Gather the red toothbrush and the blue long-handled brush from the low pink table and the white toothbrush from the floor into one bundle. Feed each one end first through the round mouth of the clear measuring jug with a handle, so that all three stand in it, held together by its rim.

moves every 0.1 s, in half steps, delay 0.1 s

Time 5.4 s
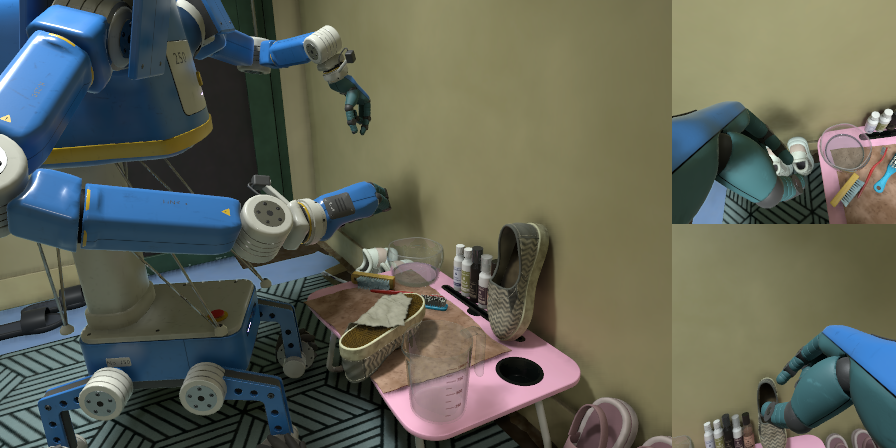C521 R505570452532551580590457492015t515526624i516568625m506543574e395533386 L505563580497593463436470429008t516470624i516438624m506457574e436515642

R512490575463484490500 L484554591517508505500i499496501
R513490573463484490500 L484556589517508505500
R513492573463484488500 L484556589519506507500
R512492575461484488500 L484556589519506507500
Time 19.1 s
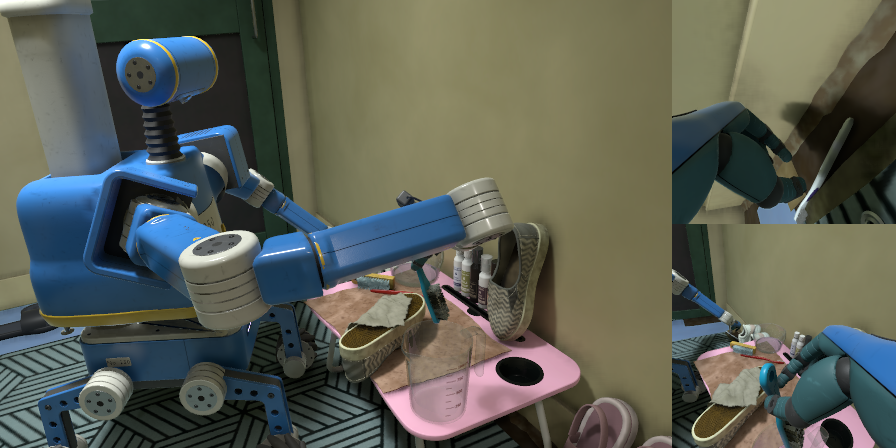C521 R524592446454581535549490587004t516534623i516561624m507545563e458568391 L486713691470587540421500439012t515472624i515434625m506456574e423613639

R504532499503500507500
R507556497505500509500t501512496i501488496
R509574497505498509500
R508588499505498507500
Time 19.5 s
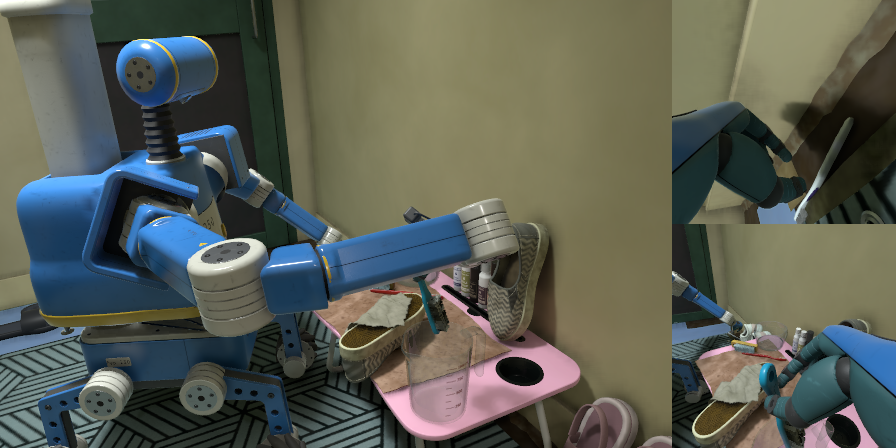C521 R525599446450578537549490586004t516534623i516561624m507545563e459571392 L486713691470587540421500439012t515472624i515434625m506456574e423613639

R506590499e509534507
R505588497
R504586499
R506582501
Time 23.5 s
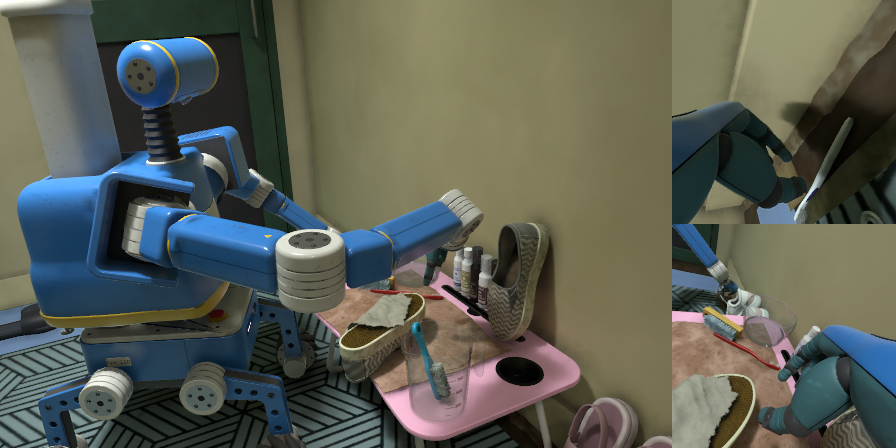C521 R537626501476596513535496593023t515521624i515573626m507543574e481579415 L486713691470587540421500439012t515472624i515434625m506456574e423614640

R509540611491494482500e540500583
R516552606492494485500e536510591
R519560598492492485500
R523562583496490489500
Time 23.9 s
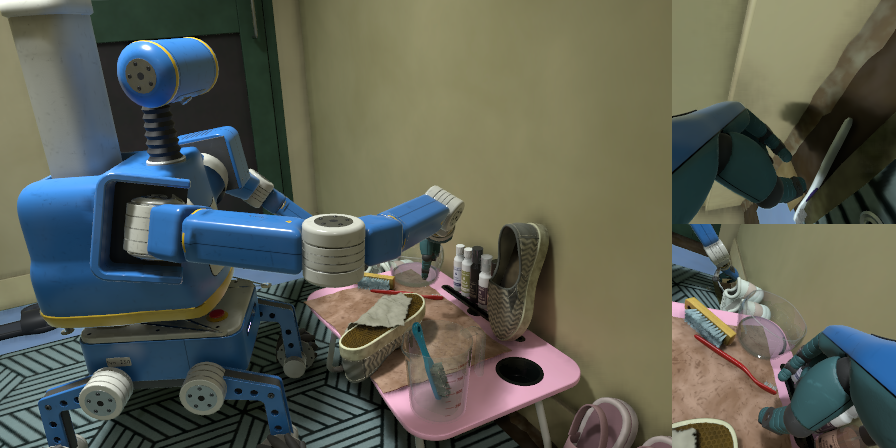C521 R540635524487599506530498595023t515521624i515573626m507543574e489579432 L486713691470587540421500439012t515472624i515434625m506456574e423614640

R525562563497490491500
R520550540497490495500
R513532520499492496500
R505514507
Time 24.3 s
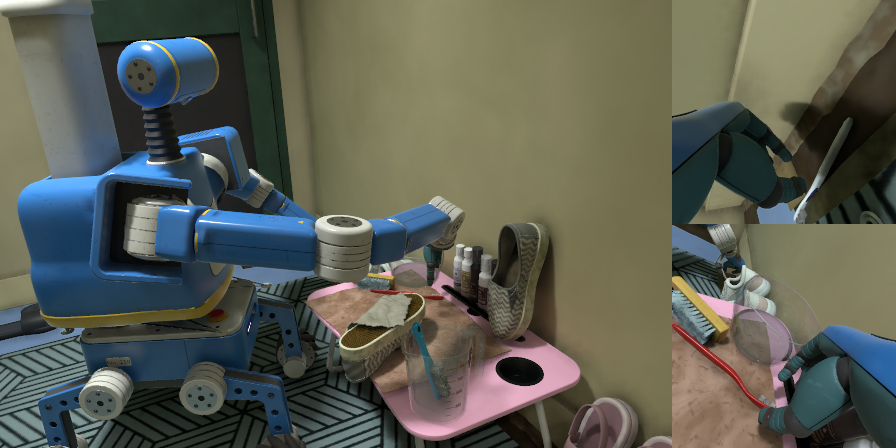C521 R544646535491600502523500597023t515521624i515573626m507543574e492586448 L486713691470587540421500439012t515472624i515434625m506456574e423613640

hold
hold
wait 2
R504514501t500502500i500497500
R509528506t501507499i501492498m500500498
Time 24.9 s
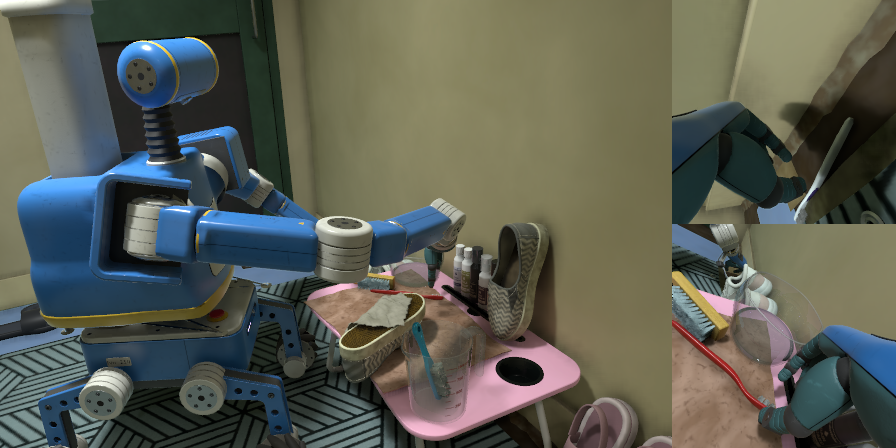C521 R544647536492600502522500597023t515521624i515573626m507543574e492587450 L486713691470587540421500439012t515472624i515434625m506456574e423613640

R511544508500502500500t500503500i500497499m499500500
R513548510t500508499i500493499m500500498
R509546506t500501500i499500500m500500501
R504538503t500506499i500494499m500500499
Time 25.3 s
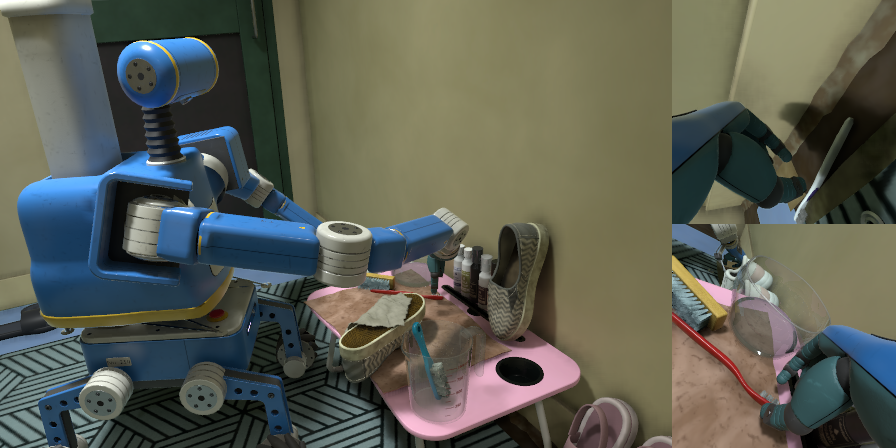C521 R546653537491600502523500597016t515525624i516568624m506543573e491592455 L486713691470587540421500439012t515472624i515434625m506456574e423613640

R500526500t500496501i500504501m500500502
R498518500
R500508500
hold
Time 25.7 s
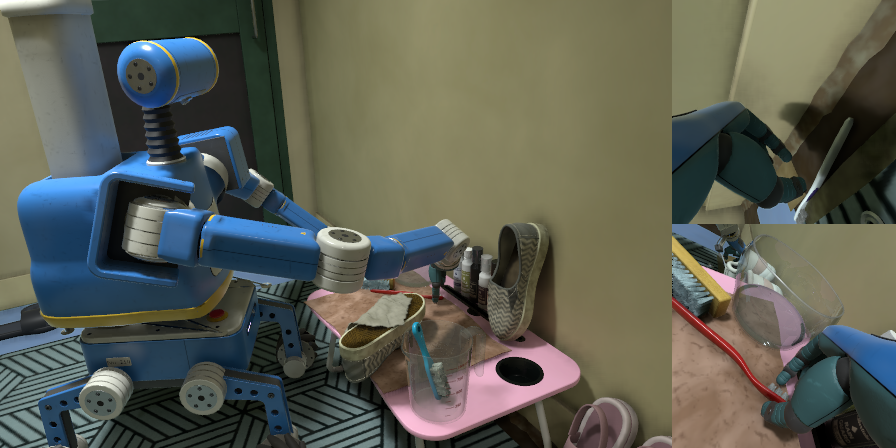C521 R547660538491600502523500597013t515527624i516567625m506543574e490595457 L486713691470587540421500439012t515472624i515434625m506456574e423613640

hold
Rt499498500i499502500
hold
Rt499505500i499496500
Rt500504500i500496500
Rt500504500i500496500
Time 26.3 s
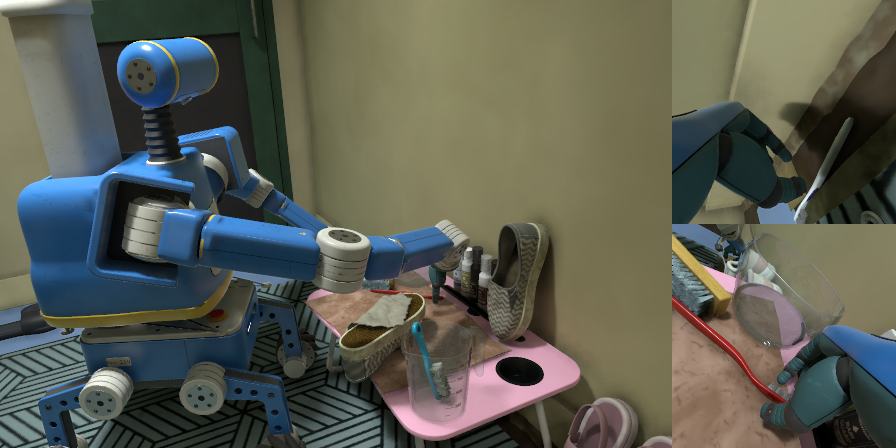C521 R547660538492600502523500597014t515527624i515568625m506543575e490596458 L486713691470587540421500439012t515472624i515434625m506456574e423613640

Rt500504500i500495500
Rt500504500
Rt500504500i501495500
Rt500504500i501494500
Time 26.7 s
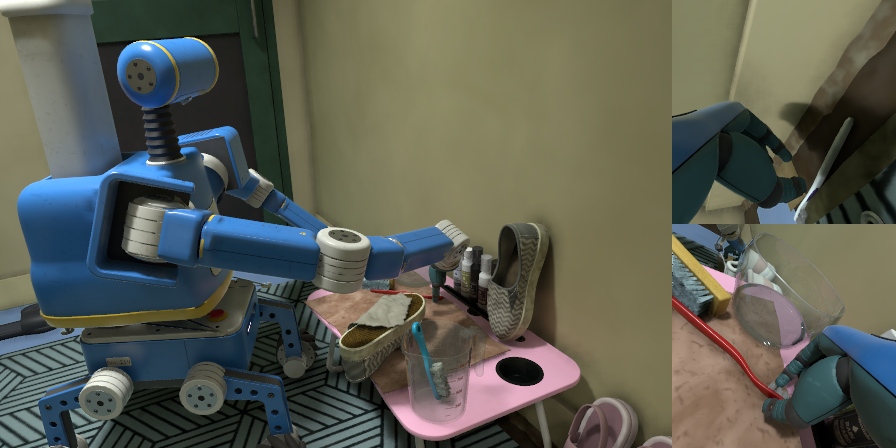C521 R547660538492600502523500597008t515531624i515564626m506543575e490596458 L486713691470587540421500439012t515472624i515434625m506456574e423613640

Rt500504500i501494500
Rt499505500i500493500
Rt499502499i500496499
Rt500508498i501490497m500500498
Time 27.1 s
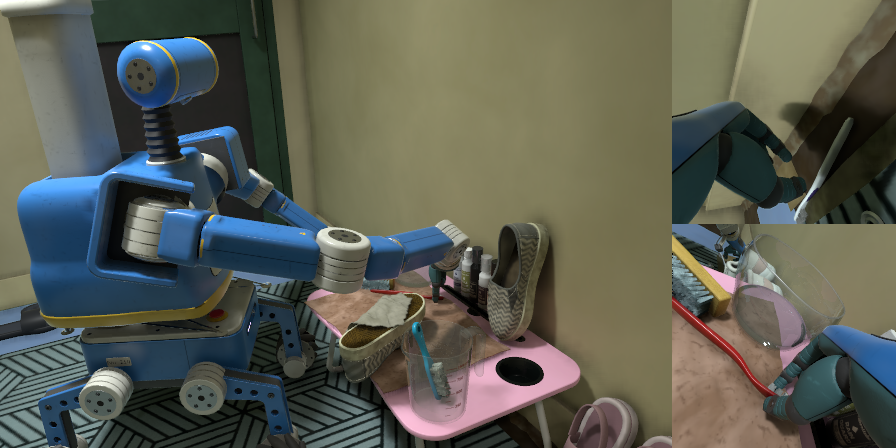C521 R547660538492600502523500597004t515533625i515560627m506543575e490596458 L486713691470587540421500439012t515472624i515434625m506456574e423613640

Rt501514496i503485495m500500497
Rt501515496i503485495m500500497
Rm500500497
Rm500500497
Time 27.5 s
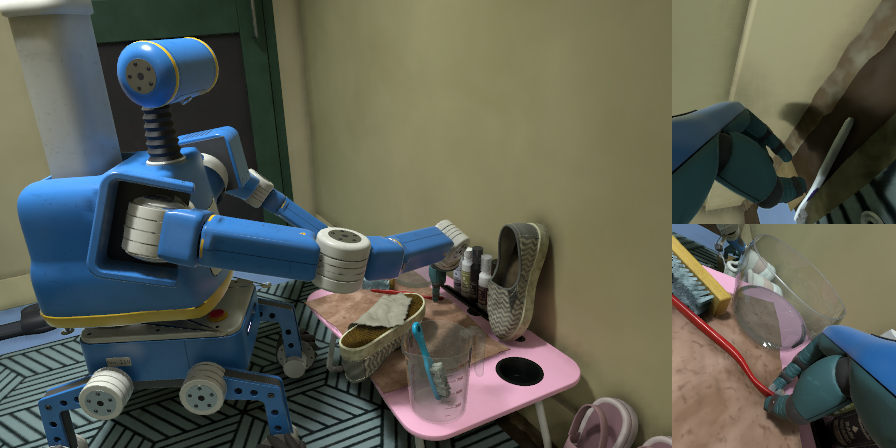C521 R547660538492600502523500597002t515534625i517558626m506543572e490596458 L486713691470587540421500439012t515472624i515434625m506456574e423613640

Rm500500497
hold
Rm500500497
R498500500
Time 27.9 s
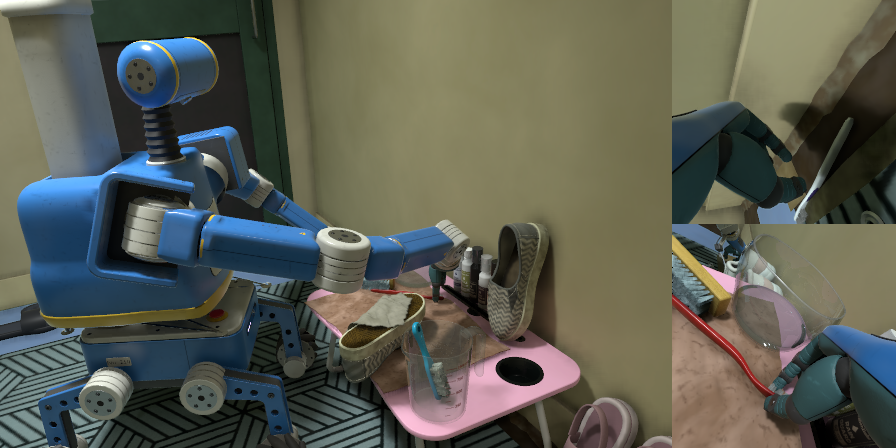C521 R547660538492600502523500597002t515534625i517558626m507543569e490596458 L486713691470587540421500439012t515472624i515434625m506456574e423613640

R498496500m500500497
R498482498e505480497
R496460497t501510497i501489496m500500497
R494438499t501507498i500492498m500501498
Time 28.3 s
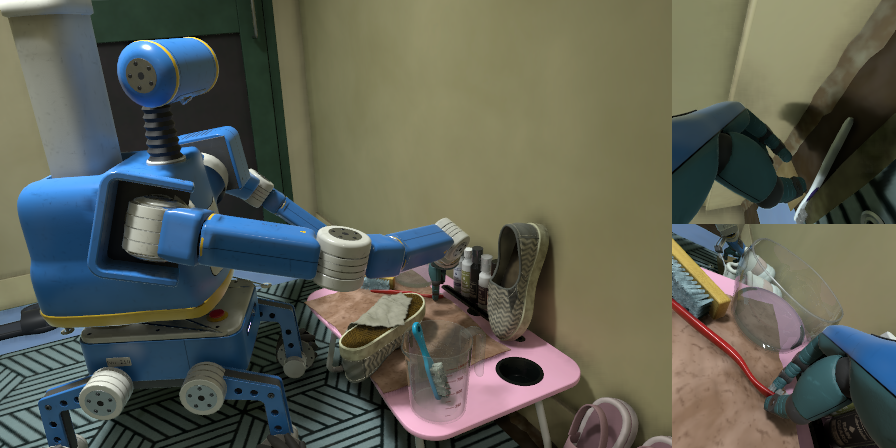C521 R547658537492600502523500597002t515534625i517558626m507544565e490594457 L486713691470587540421500439012t515472624i515434625m506456574e423613640

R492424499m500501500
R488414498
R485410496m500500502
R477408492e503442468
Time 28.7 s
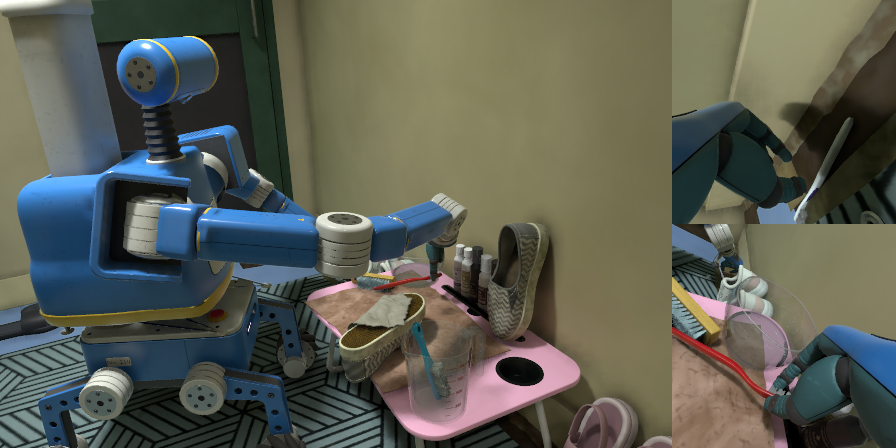C521 R545642537492600502523500597003t515534625i516558626m507544564e492586452 L486713691470587540421500439012t515472624i515434625m506456574e423613639

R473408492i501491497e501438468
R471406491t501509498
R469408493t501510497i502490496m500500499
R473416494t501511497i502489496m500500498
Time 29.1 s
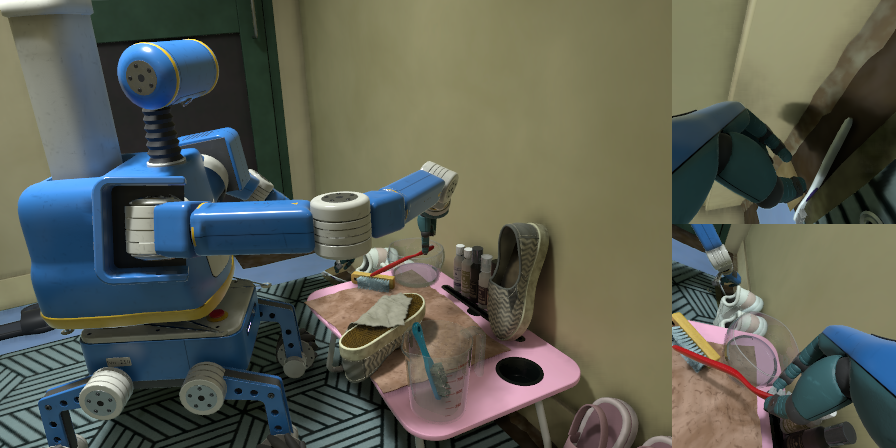C521 R540624536492600502523500597002t515534625i516558626m507544566e492574445 L486713691470587540421500439012t515472624i515434625m506456574e422614640

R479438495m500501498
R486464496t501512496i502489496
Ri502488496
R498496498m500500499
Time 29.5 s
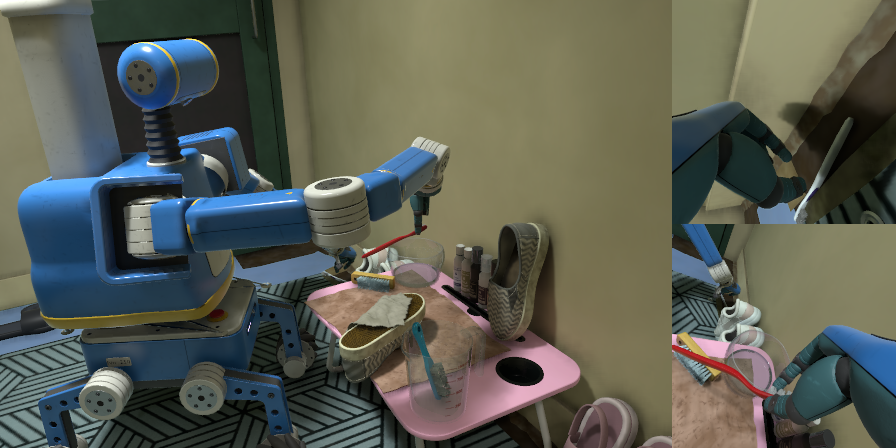C521 R537613535492600502523500597003t515534625i516557626m507545564e491567442 L486713691470587540421500439012t515472624i515434625m506456574e422614640

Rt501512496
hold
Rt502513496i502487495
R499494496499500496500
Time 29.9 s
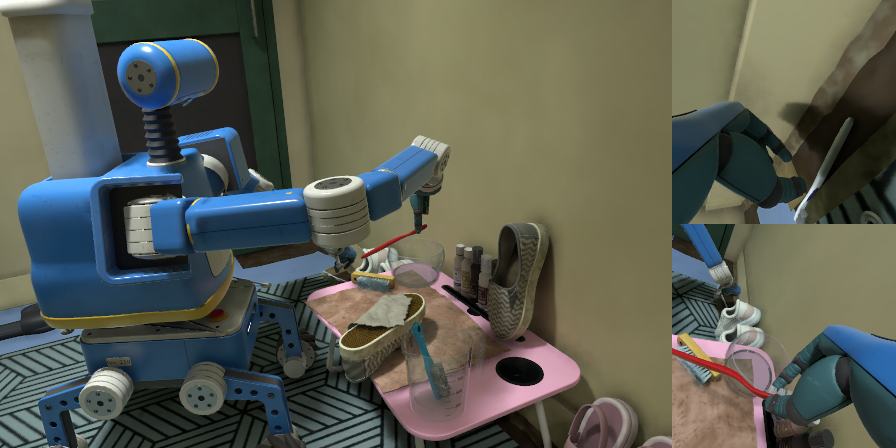C521 R536612535492600502523500597002t514534624i516558626m507545563e491567442 L486713691470587540421500439012t515472624i515434625m506456574e422614640

R496486487497502491500
R496472463496502485500i502486495
R496464435497502479500t502514496
R496458408496502475500
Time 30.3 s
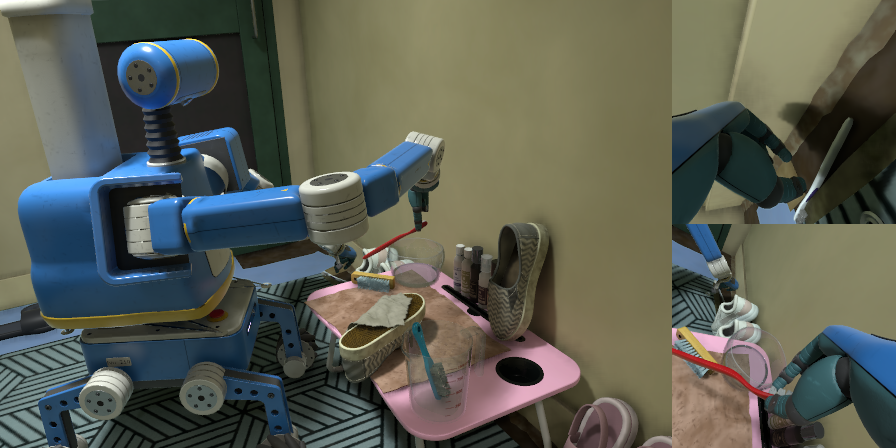C521 R536608530499600500524500597002t515534624i517558626m507545563e490564438 L486713691470587540421500439012t515472624i515434625m506456574e422614640

R494458394496502475500e454464406
R494460386494502475500
R494460386494502475500
R494460386494502475500
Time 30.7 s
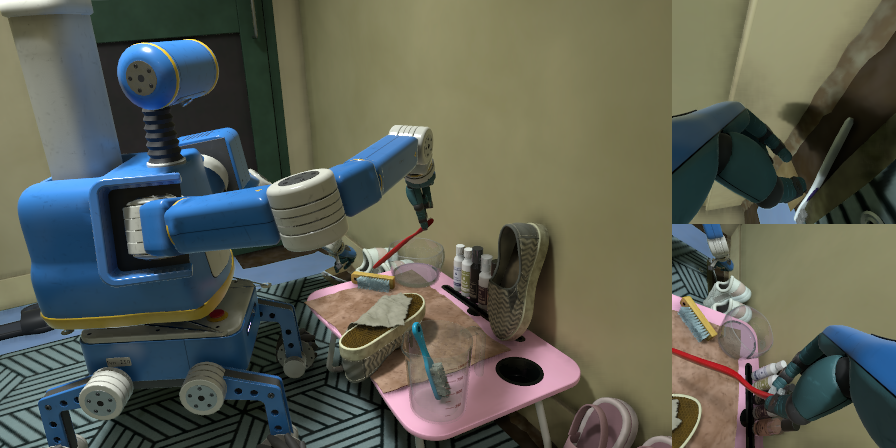C521 R536600509517598497525498597002t515535625i517558626m507545563e481558420 L486713691470587540421500439012t515472624i515434625m506456574e422614640

R495458388494502475500
R495458390494502475500e427482426
R495456388494502473500e420480431
R493456388494502473500e417486436
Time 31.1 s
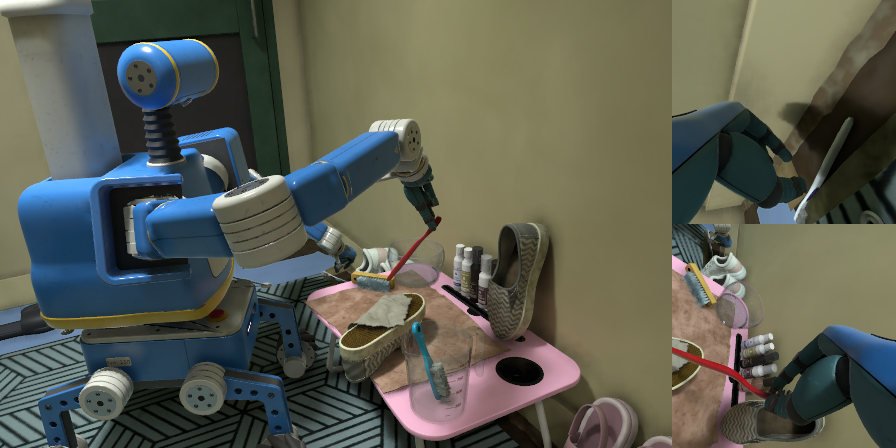C521 R536591486535593493527497596002t515535625i517558626m507545563e468555402 L486713691470587540421500439012t515472624i515434625m506456574e422614640

R495460390494502475500e416492442
R495462388496502475500
R496468386494502475500
R494476382494502473500
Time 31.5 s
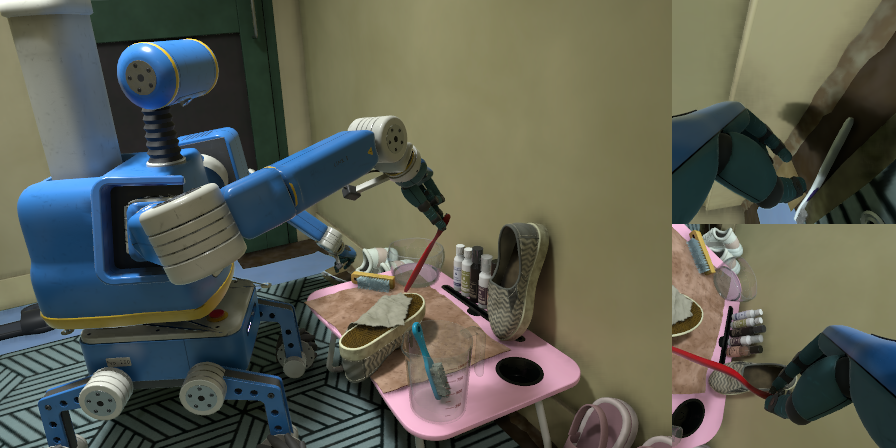C521 R536582463552585490527495596002t515535625i517558626m507545563e450552390 L486713691470587540421500439012t515472624i515434625m506456574e423614640

R494484384494502473500
R495494392494502475500
R496502408494502477500
R498506433495502483500
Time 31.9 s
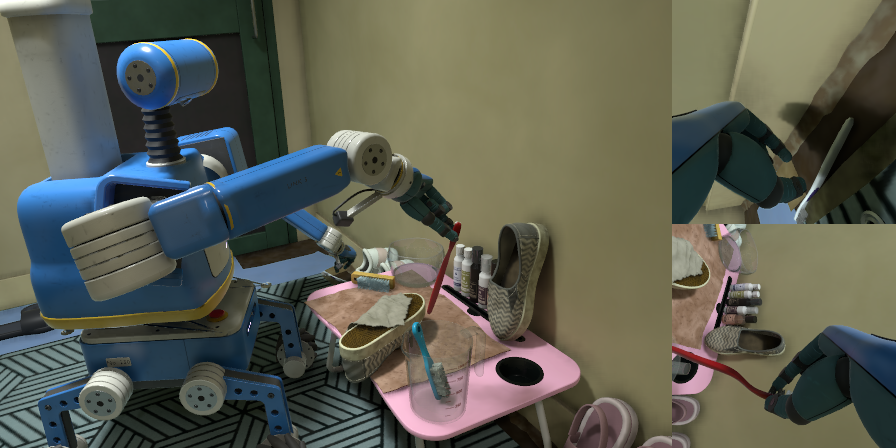C521 R536578441566573486527494596002t515535625i517558626m507545563e432552383 L486713691470587540421500439012t515472624i515434625m506456574e423614640

R499506455496502489500
R499502480
R499502492498500498500
hold
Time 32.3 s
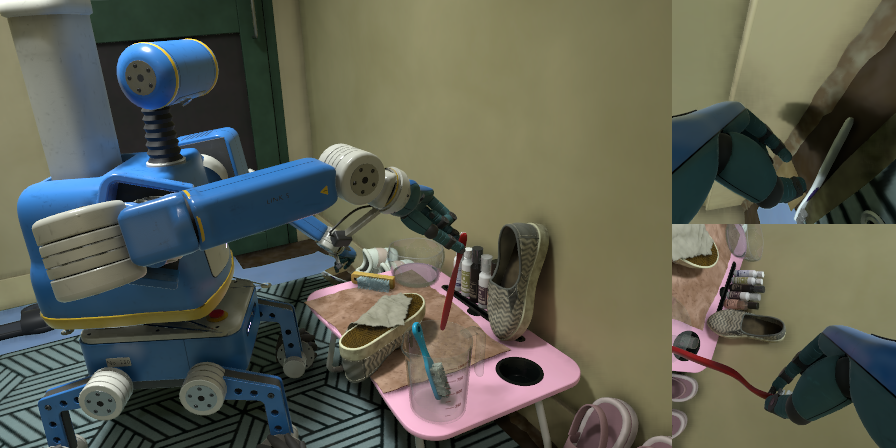C521 R536579433571568483528495596002t515535625i517558626m507545563e424552381 L486713691470587540421500439012t515472624i515434625m506456574e423614640

hold
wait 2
Rt503514496
R498502502
R498502502502500500500
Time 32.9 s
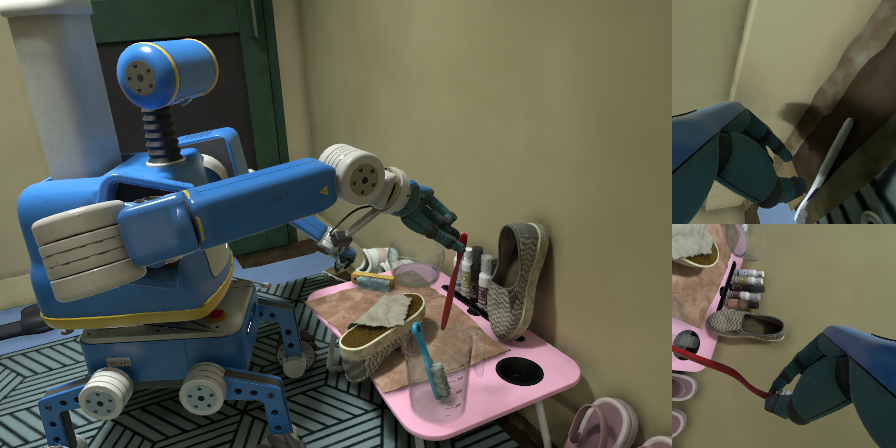C521 R536579433571568483528495596002t515535625i517558626m507545563e424552381 L486713691470587540421500439012t515472624i515434625m506456574e423614640

hold
hold
R498514500498500498500
R498532500497498495500
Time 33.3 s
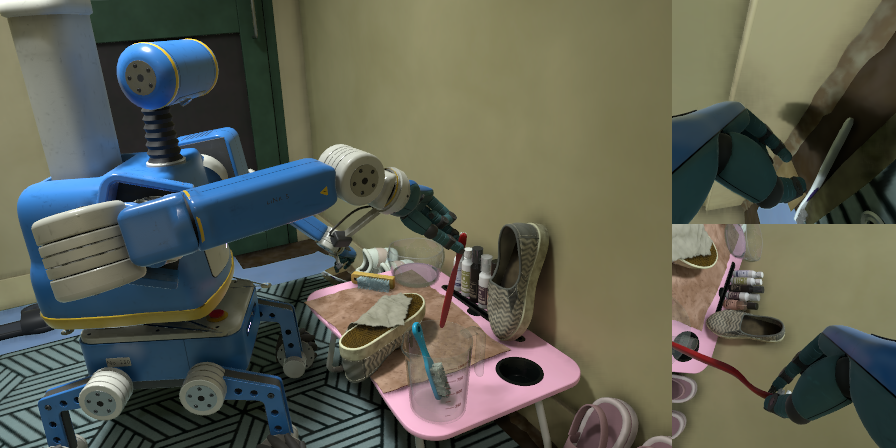C521 R536579433571568484528494596002t515535625i517558626m507545563e424552381 L486713691470587540421500439012t515472624i515434625m506456574e423614640

R498556498495498495500
R498574498495498495500
R498586500497498495500
R498590500
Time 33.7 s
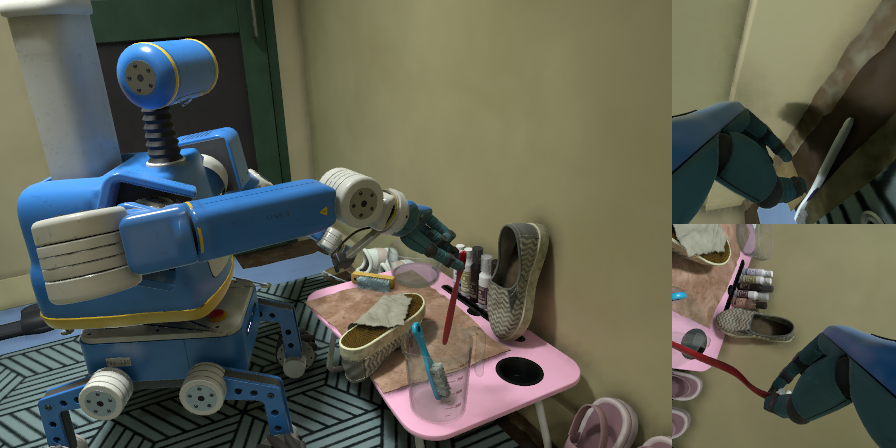C521 R536586433573566482527496596002t515535625i517558626m507545563e423553381 L486713691470587540421500439012t515472624i515434625m506456574e423614640

R500590500498500498500
R500588500
R498578502e514514498
R498572500e518512501
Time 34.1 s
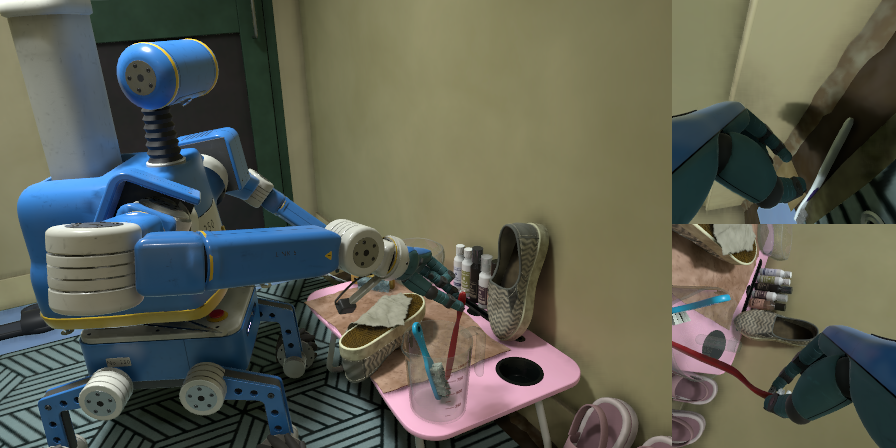C521 R537606433575564482526497597002t515535625i517558626m507545563e425557380 L486713691470587540421500439012t515472624i515434625m506456574e423614640

R498554500
R498542500
R498528500
R500518500
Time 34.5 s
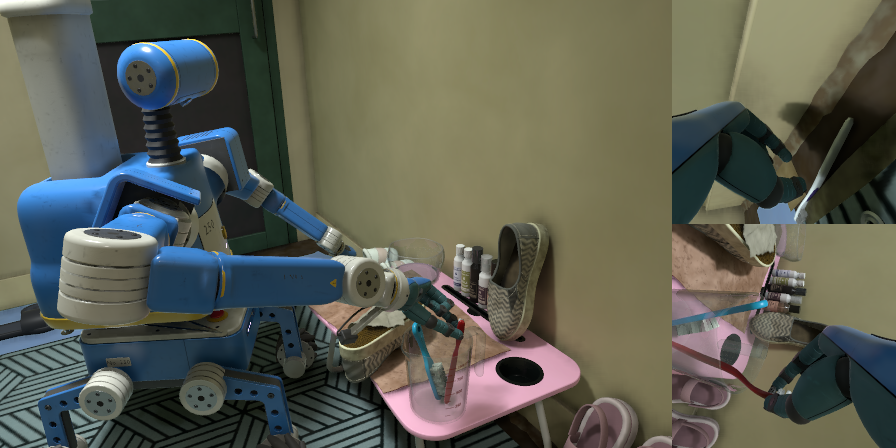C521 R536618433575564482526497597002t516535625i517558626m507545563e428559380 L486713691470587540421500439012t515472624i515434625m506456574e423614640

hold
hold
hold
R498502500t502511497i501490497
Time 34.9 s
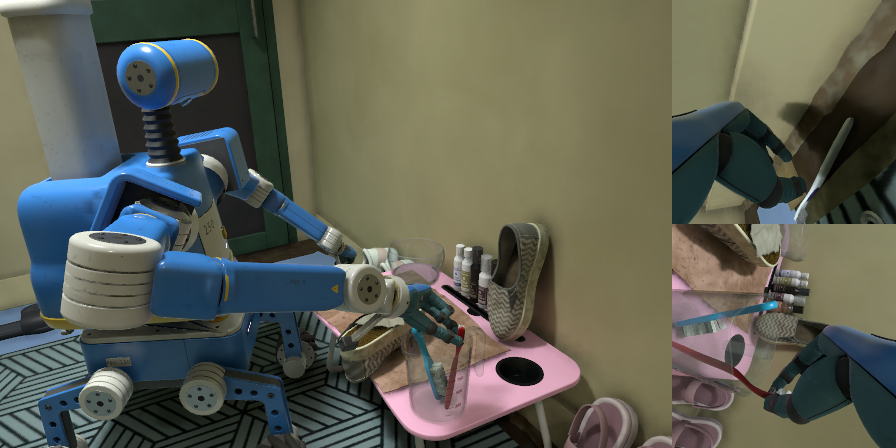C521 R536620433575564482526497597002t516535625i517558626m507545563e429560380 L486713691470587540421500439012t515472624i515434625m506456574e423614640

Rt501504499i500497499
Rt500499500i500501500
Rt500497500i500503500
Rt500495500i500504500
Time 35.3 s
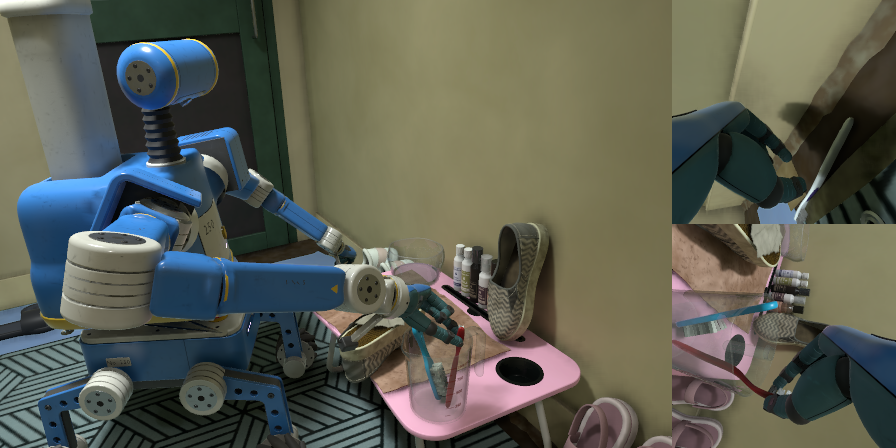C521 R536620433575564482526497597004t516533625i517560626m507545563e429560380 L486713691470587540421500439012t515472624i515434625m506456574e423614640

Rt500486499i499514499m500498503
Rt500489499i499512499m500499503
Rt500494500i499507500m500499509
Rm500499507
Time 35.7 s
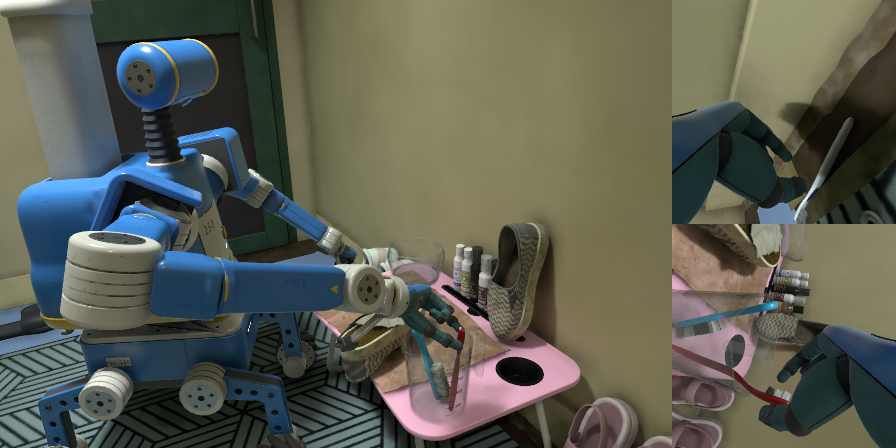C521 R536620433575564482526497597020t515523624i516571625m507544565e429560380 L486713691470587540421500439012t515472624i515434625m506456574e423614640

Ri500499500m500500506
Rm499501503
R494498501
R483492503
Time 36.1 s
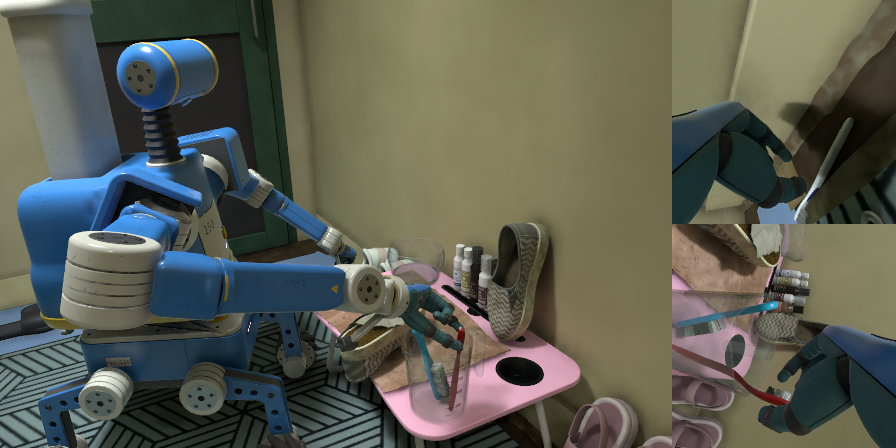C521 R536620433575564482526497597021t515522625i516572626m506543573e429560380 L486713691470587540421500439012t515472624i515434625m506456574e423614640

R462482510m500500501
R448474510
R460468494
R486466473502498502500
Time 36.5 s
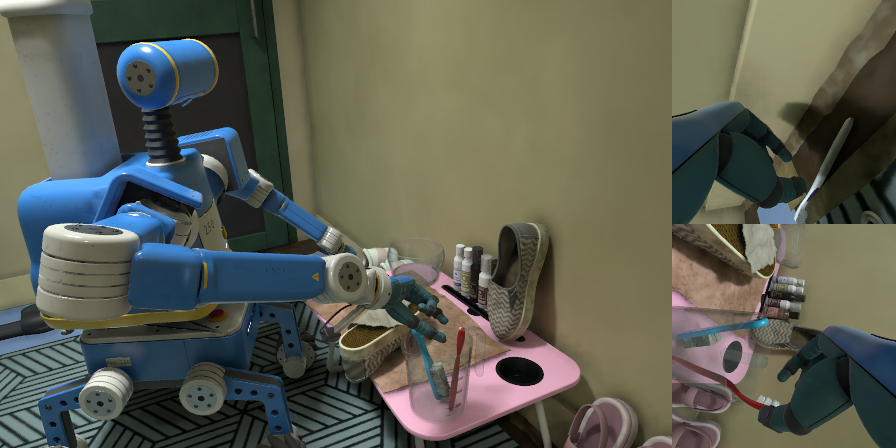C521 R529616434575564482526497597021t515522625i516572626m506544574e423557380 L486713691470587540421500439012t515472624i515434625m506456574e423614640

R504466462
R521470447
R538474427
R554480413
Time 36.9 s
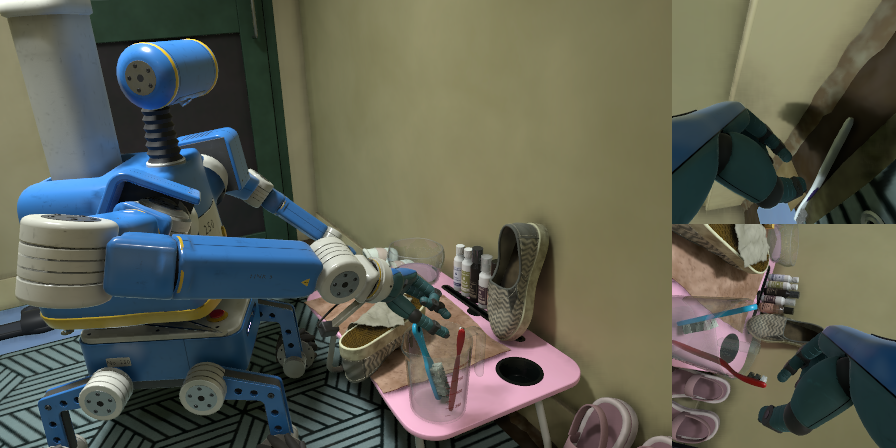C521 R531609425574565483525497597021t515522625i516572626m506544574e418554380 L486713691470587540421500439012t515472624i515434625m506456574e423614640

R563486409500500498500
R567492407
R565496411
R554496426
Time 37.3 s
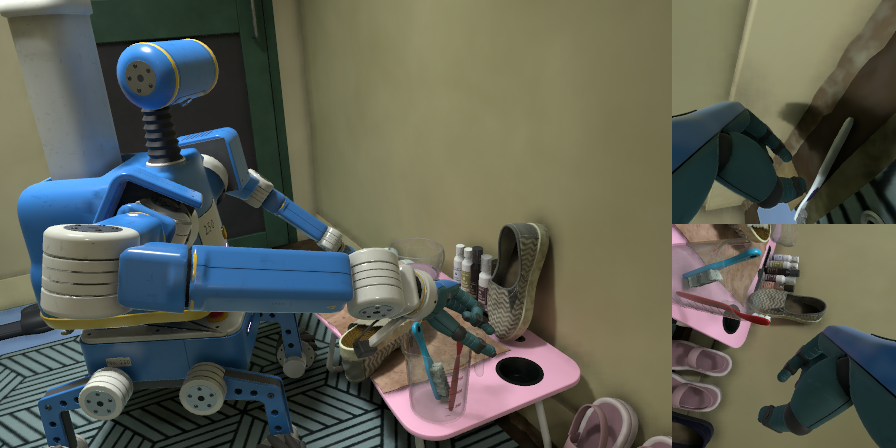C521 R544606407574565483525496597021t515522625i516572626m506544574e424557380 L486713691470587540421500439012t515472624i515434625m506456574e423614640

R537498447
R519498469498502500500
hold
hold
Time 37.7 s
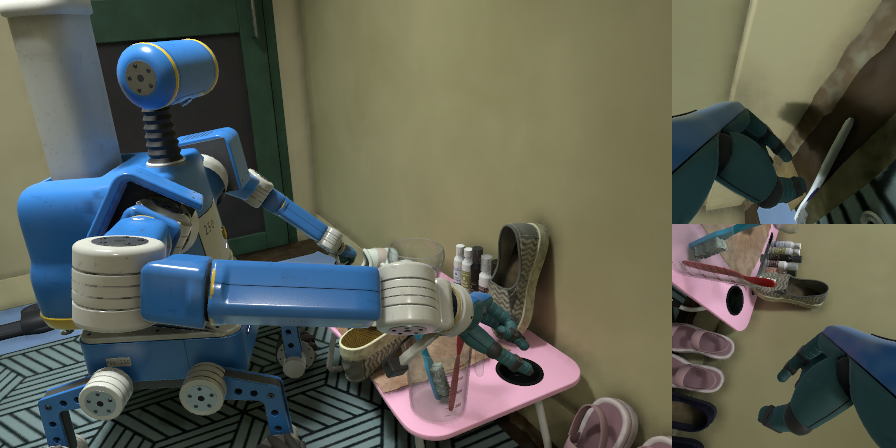C521 R551606397574565482526497597021t515522625i516572626m506544574e430561380 L486713691470587540421500439012t515472624i515434625m506456574e423614640

hold
L503512496
R500500500 L507526493
L510542489
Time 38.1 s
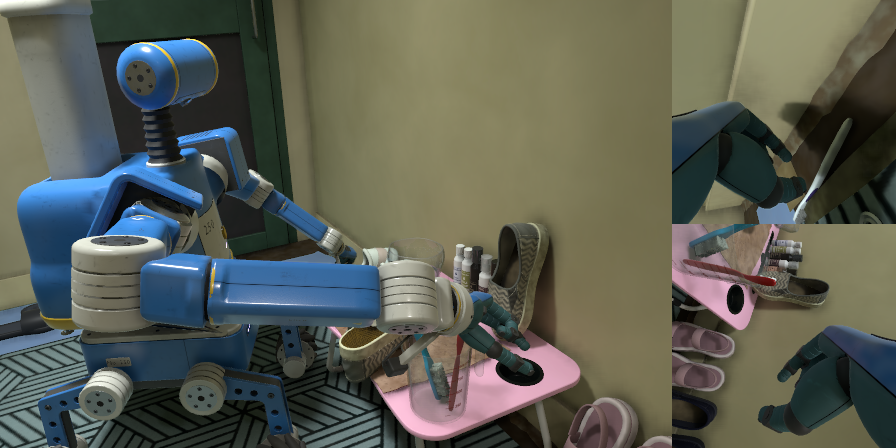C521 R551606397574565482526497597021t515522625i516572626m506544574e430561380 L486714690470587540421500439012t515472624i515434625m506456574e423614640

L510548489
L507544493
L505536497
L502524500
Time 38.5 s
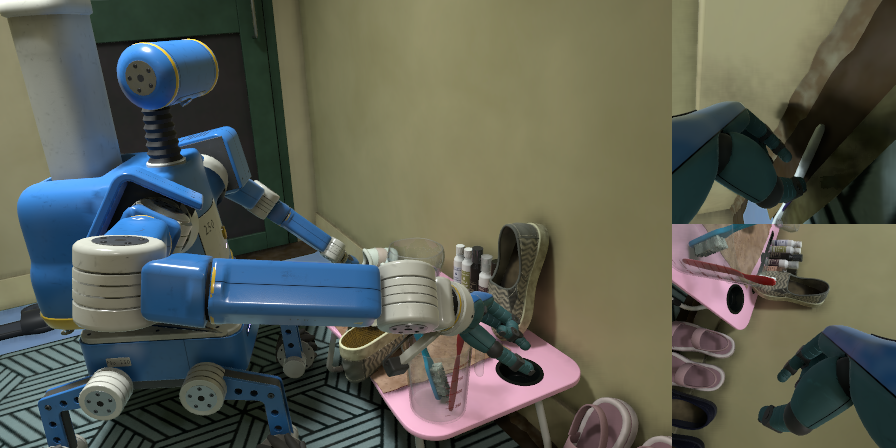C521 R551605397574565482526497597021t515522625i516572626m506544574e430561380 L488722689469587540421500439012t515472624i515434625m506456574e427622635

L500518498
L500508500
hold
hold
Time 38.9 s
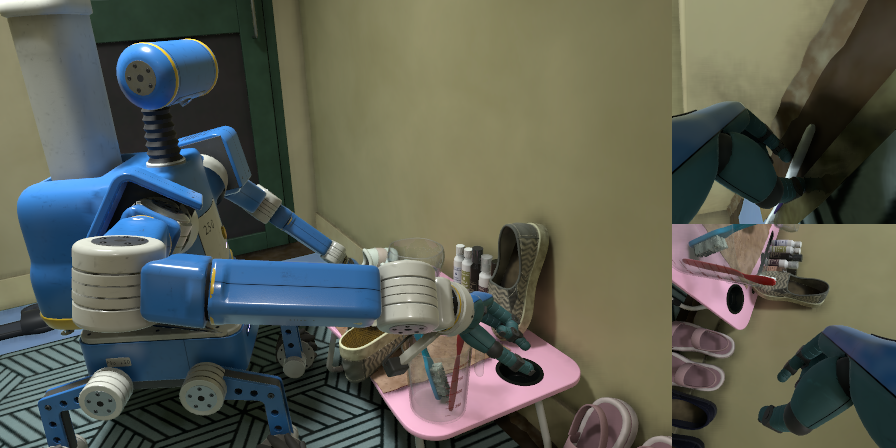C521 R551605397574565482526497597021t515522625i516572626m506544574e430561380 L488725689469586540421500439012t515472624i515434625m506456574e429625632

L500504500t500495500i500504500
L500500500
Lt501495500i501505500
Lt501496500i501505500
Lt500496500i500505500
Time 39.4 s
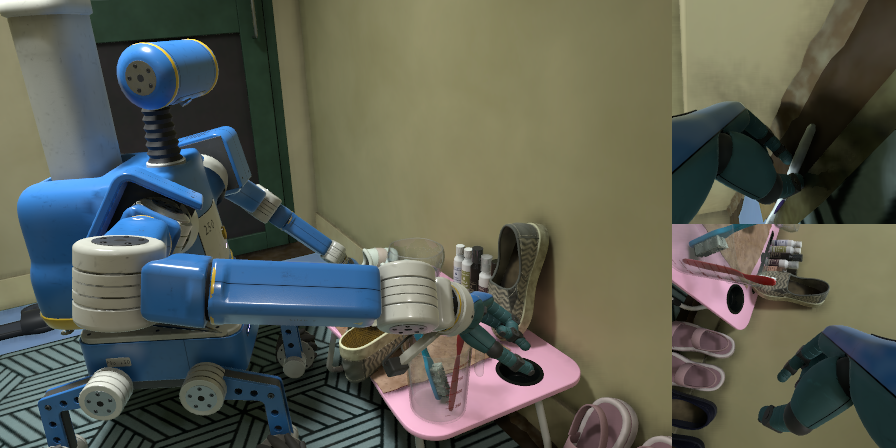C521 R551606397574565482526497597021t515522625i516572626m506544574e430561380 L488725689469587540421500439006t515468624i515438625m506457574e429624632

Li500505500
Lt500496500i501505500
Lt500496500i501506500
Lt500496500i501506500
